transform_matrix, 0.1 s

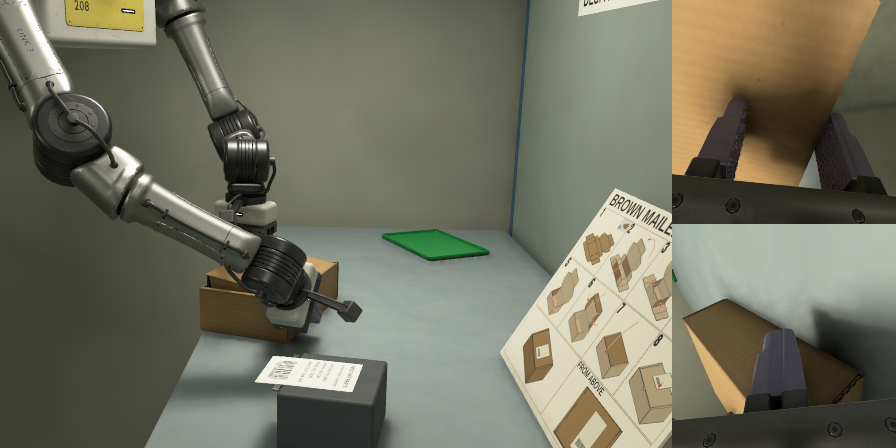R 529 -82 860, -4 76 -65, 3 -65 -76, 0. L 383 -29 919, -2 0 -100, -100 -5 2, 56. Base. Camera 971 -1062 1253, -37 90 -22, 92 38 2
right matrix: 0.999 0.030 -0.039 0.529 0.049 -0.645 0.762 -0.082 -0.002 -0.763 -0.646 0.860; gripper: 0.000
left matrix: 0.045 -0.999 -0.025 0.383 -0.999 -0.045 -0.001 -0.029 -0.001 0.025 -1.000 0.919; gripper: 0.056
base: 0.000 0.000 0.000

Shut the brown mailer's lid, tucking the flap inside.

right matrix: 0.999 0.029 -0.038 0.528 0.048 -0.644 0.763 -0.081 -0.002 -0.764 -0.645 0.860
left matrix: 0.045 -0.994 -0.099 0.384 -0.999 -0.045 -0.007 -0.028 0.003 0.099 -0.995 0.909; gripper: 0.052
